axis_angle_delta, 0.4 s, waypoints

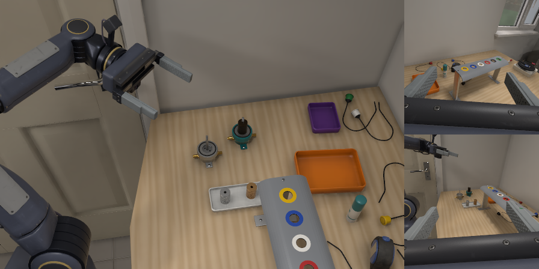R 379 -67 313, -5 99 -9, 98 6 17, 110. L 223 481 347, 95 -27 -15, -26 -96 9, 110. Base. Camera 469 -49 999, -19 56 -81, 96 29 -3

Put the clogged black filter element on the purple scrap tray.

right position: -0.1 0.0 0.0
left position: 3.2 4.7 -5.6; rotation: 0.05 0.81 0.59 14.2; gripper: 9.0
base: 0.1 0.0 0.0
